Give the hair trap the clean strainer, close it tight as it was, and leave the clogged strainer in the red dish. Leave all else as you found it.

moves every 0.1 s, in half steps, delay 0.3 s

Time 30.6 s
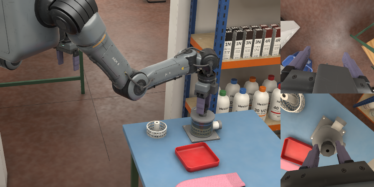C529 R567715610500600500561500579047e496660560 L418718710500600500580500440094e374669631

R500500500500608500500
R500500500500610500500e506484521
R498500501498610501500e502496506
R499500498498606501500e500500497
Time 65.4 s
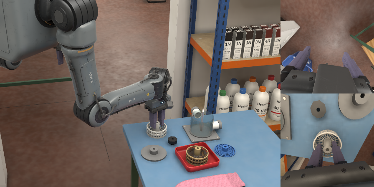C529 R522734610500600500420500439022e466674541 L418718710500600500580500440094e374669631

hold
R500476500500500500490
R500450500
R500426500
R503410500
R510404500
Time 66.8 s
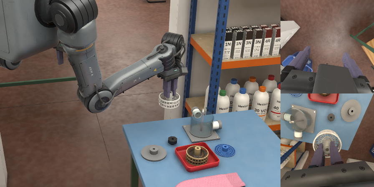C529 R536698610500600500420500439020e469669558 L418718710500600500580500440094e374669631

R588512500
R564522501
R536528500
R513520500
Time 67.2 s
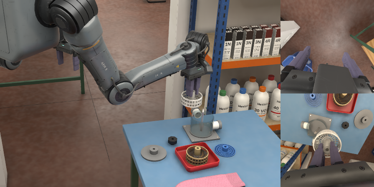C529 R560698610499600500420499439020e490662562 L418718710500600500580500440094e374669631

hold
hold
hold
R500510500
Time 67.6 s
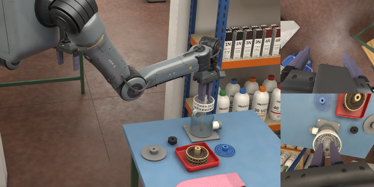C529 R567702610500600500420500439020e494660561 L418718710500600500580500440094e374669631

R500518500
R500524500
R498524501
R500524500
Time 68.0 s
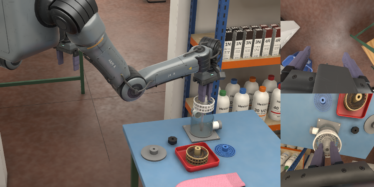C529 R567703610500600500420500439020e494660561 L418718710500600500580500440094e374669631

R499522498
R500512500
hold
R500500500
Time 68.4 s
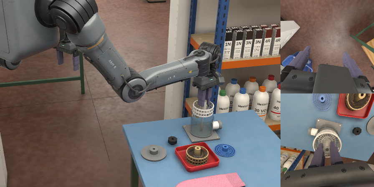C529 R567709611500600500420500439020e495661559 L418718710500600500580500440094e374669631

hold
R500504500
R500522500
R500542500
R500558500
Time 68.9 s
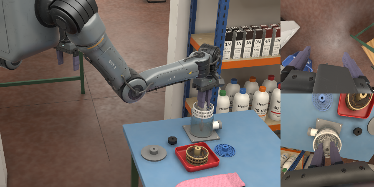C529 R567710610500600500420500439020e495661559 L418718710500600500580500440094e374669631

R500564500
R500562500
R500552500
R500538500
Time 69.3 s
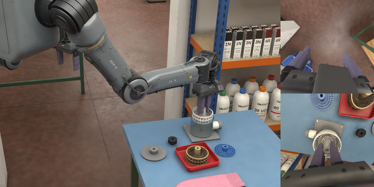C529 R567720610500600499420500439020e497661556 L418718710500600500580500440094e374669631

R500524500
hold
R500502500
hold
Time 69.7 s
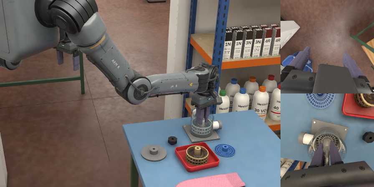C529 R567730610500600500420500439020e498660555 L418718710500600500580500440094e374669631

hold
R498502501500500500518
hold
hold
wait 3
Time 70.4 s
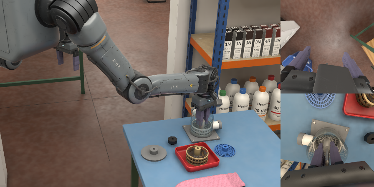C529 R567731610500600500420500440020e499660555 L418718710500600500580500440094e374669631

hold
hold
R500476500
R500448500
R500426500
